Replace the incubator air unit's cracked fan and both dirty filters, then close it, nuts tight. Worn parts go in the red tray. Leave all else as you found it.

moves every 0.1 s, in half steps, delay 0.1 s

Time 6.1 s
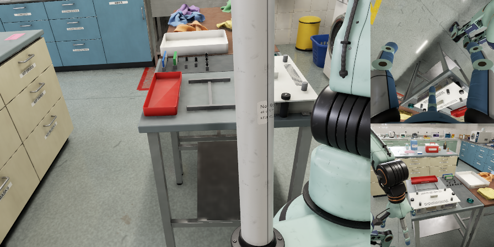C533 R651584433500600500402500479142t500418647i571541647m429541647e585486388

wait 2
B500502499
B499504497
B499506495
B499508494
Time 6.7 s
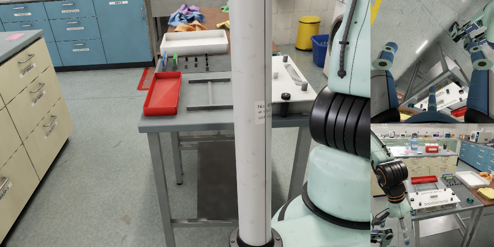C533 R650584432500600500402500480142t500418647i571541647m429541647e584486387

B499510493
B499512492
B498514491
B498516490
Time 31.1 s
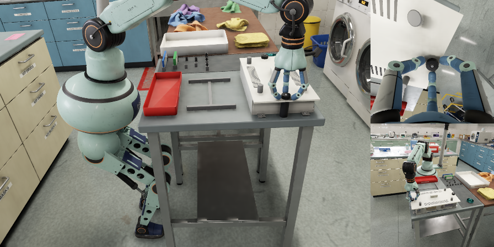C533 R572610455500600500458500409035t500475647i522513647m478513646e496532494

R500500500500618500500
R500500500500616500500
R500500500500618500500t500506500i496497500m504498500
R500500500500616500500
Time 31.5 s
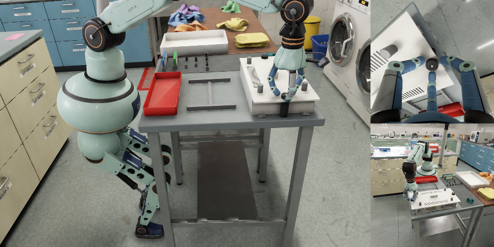C533 R572610455501600501403501477033t500476647i521513647m478512646e496532494

R500500500500608500500t500506500i496497500m504498500
R500500500499568502500t500506500i495497500m504498500
R500500500499514502500t500501500i495497500m504498500
R500500500500454500500i495497500m504497500
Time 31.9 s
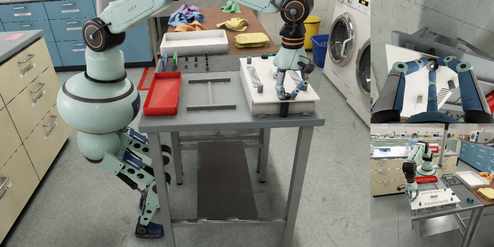C533 R572610455500600500402500521023t500481648i517510647m483510647e496532494

R500500500501406498500t500505498i496498498m503497498
R500500500501384498500t500510496i493494495m508496496
R500500500500382500500t500513494i489491492m513494493
R500500500500382500500
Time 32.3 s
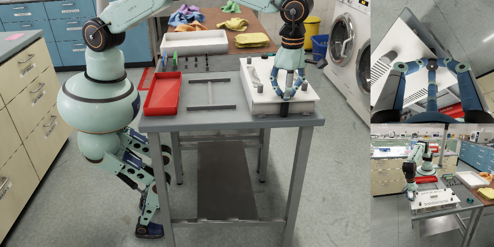C533 R572610455500600500420500440021t500482647i515510646m484509646e496532494

R500500500500384500500
R500498500501382498500t500511495m511494494
R500498500501380498500i490490494
R500498500500382500500
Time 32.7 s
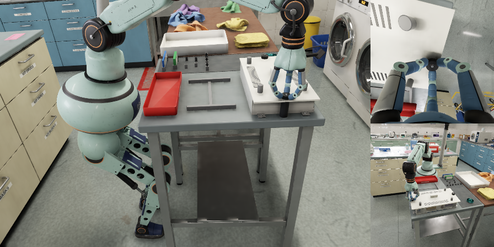C533 R572610455501600501486501401020t500482647i515510646m484510646e496532494

R500498500500382500500
R500498500500382500500
R500498500501382498500
R500498500501382498500
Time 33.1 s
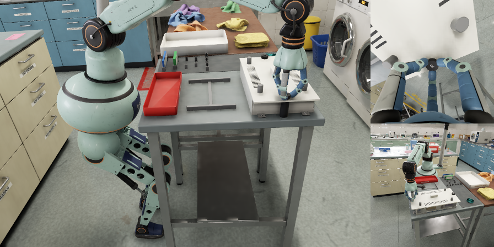C533 R572610455501600501576500435020t500482647i515510646m484510646e496532494

R500498500500382500500
R500498500500380500500
R500498500500384500500
R500498500500382500500
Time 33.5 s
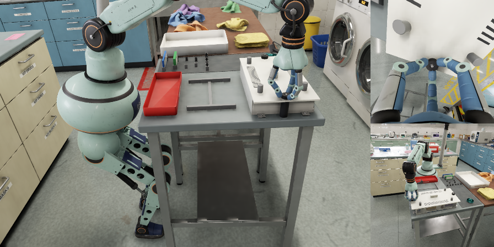C533 R572610455500600500598500520020t500482647i516510646m484510646e496532494

R500498500501382498500
R500498500501384498500i490489494
R500498500500384500500
R500498500500380500500
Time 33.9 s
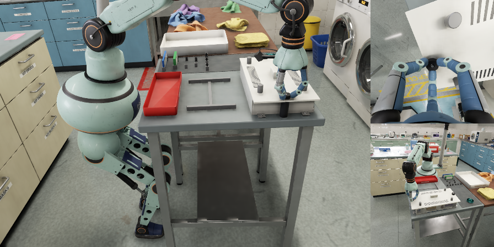C533 R572610455500600501556499583021t500482647i516510646m484510646e496532494

R500498500500382500500
R500498500501382498500
R500498500501382498500
R498498499499384497500
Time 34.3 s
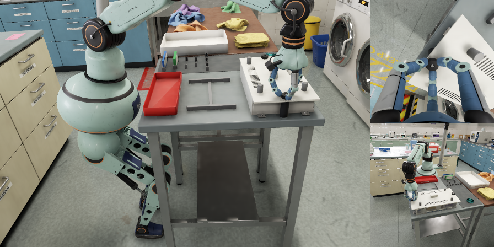C533 R572610455500600501469499595021t500482647i516509647m484510646e496532494

R500498500498392499500
R500498500500430500500
hold
R498498499500496500500
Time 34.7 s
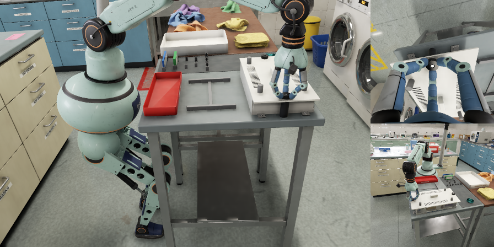C533 R572610455501600500426500567021t500482647i516509647m484510646e496532494

hold
hold
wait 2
R500500500500502500500t500505498i495494497m505496498
R500500500500504500500t500501500i499500500m501500500
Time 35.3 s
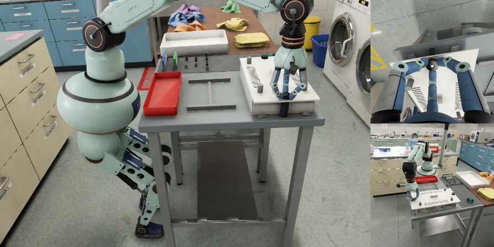C533 R572610455500600500426500567021t500482647i516509647m484510646e496532494

R500500500500504500500t500498500i502501500m498501500
R500502500500512500500t500496500i504502500m496502500
R500502500500552500500t500493499i505503499m494503499
R500500500500594500500i505502500m494502500
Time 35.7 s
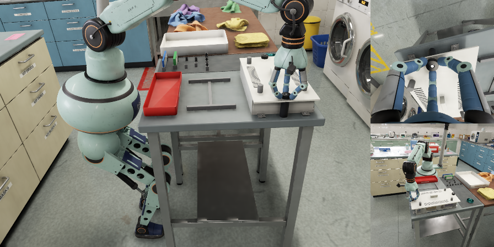C533 R572610455501600500440500580029t500478647i519511647m481512646e496532494

R500500500500614500500i503501500m497501500
R500500500500618500500t500499500
R500500500500620500500
R500500500502614501500
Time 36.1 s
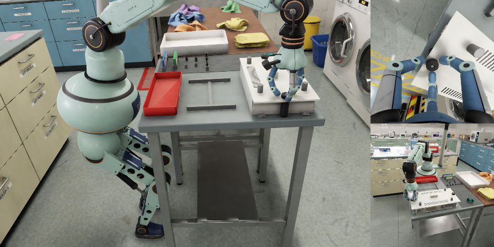C533 R572610455501600500534500594035t500474646i522512646m478513646e496531494

R500500500502618501500
R500500500499618502500
R500500500499618502500
R500500500500616500500
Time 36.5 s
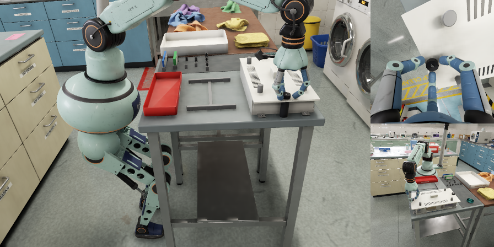C533 R572610455500600500594500533035t500474646i522512646m478513646e496532494

R500500500500614500500
R500500500500618500500
R500500500500620500500
R500500500500616500500
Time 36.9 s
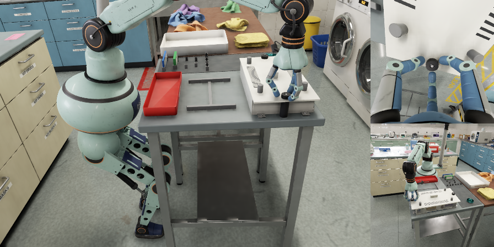C533 R572610455501600500585500447035t500474646i522512646m478513646e496532494

R500500500500616500500
R500500500500618500500
R500500500500618500500
R500500500500618500500
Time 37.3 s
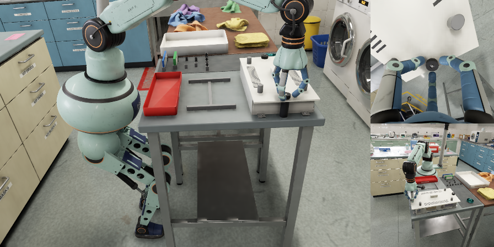C533 R572610455501600500512500401035t500474646i522512646m478513646e496532494

R500500500500616500500
R500500500500618500500
R500500500500618500500
R500500500500618500500
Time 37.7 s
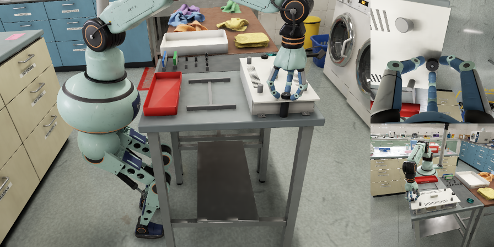C533 R572610455501600500439501421035t500474646i522512646m478513646e496532494

R500500500500618500500
R500500500500618500500t500504500i496498500m503498500
R500500500500618500500
R500500500500608500500t500504500i496498500
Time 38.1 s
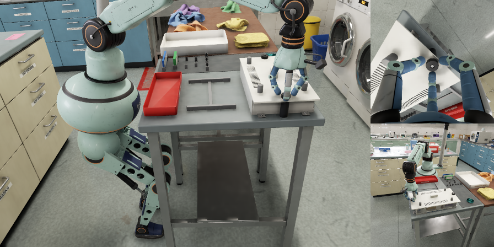C533 R572610455501600500400501498030t500477646i520511647m479512646e496532494

R500500500500568500500t500504500i496498500m503498500
R500500500500516500500t500504500i496498500m503498500
R500500500500454500500t500504500i496498500m503498500
R500500500500406500500t500499500i499500500m503498501
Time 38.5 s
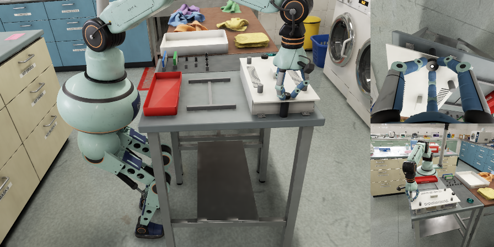C533 R572610455501600500401501512024t500480647i516510647m482510646e496531494

R500500500500386500500t500502500i498498499m502500500
R500500500500382500500t500505498i493494496m507498497
R500500500500384500500t500510496i489492494m510495494
R500500500500382500500t500510495i487491493m511494494
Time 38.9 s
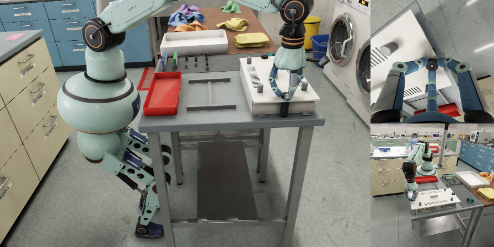C533 R572610455500600500428501431021t500481647i515511647m484509646e496532494

R500500500500382500500
R500498500500382500500m509494495
R500498500500382500500i489491494
R500498500500384500500
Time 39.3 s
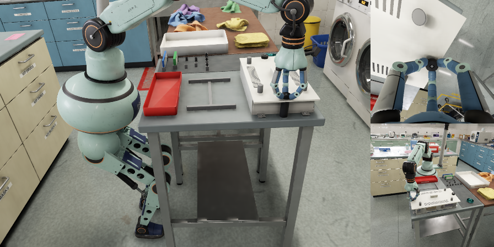C533 R572610455500600500519500402020t500481646i514511646m484509646e496532494

R500498500500382500500
R498498499502382501500
R498498499502382501500
R498498499501382498500
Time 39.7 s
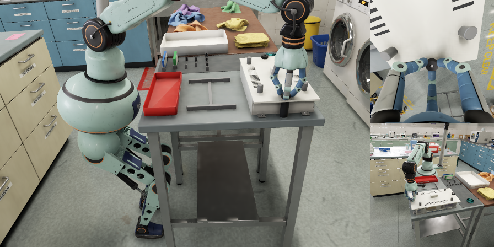C533 R572610455500600500584500445020t500481646i514511646m484509646e496532494

R498498499501384498500
R498498499500382500500
R498498499500384500500
R498498499500382500500
